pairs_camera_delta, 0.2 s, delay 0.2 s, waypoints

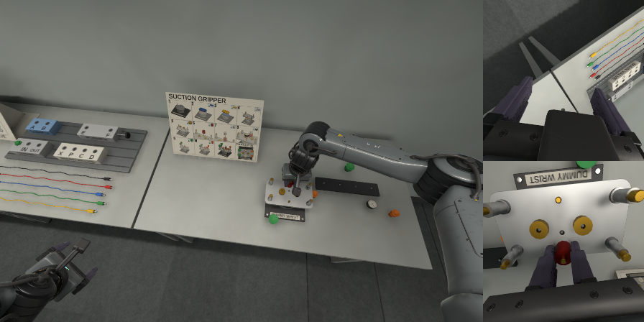R 197 88 789, 0 48 87, -100 -3 2, 25. L -454 275 542, -32 13 94, -64 -76 -12, 94. Base. Camera 850, 0 -49 -87

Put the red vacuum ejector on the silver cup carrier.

R: position x=-1 y=-1 z=+1 rotation rx=+0.0 ry=+5.4 rz=+9.8 grip=+8 | L: position x=+0 y=-1 z=+0 | base forward=+0 left=+0 turn_left=+0.0
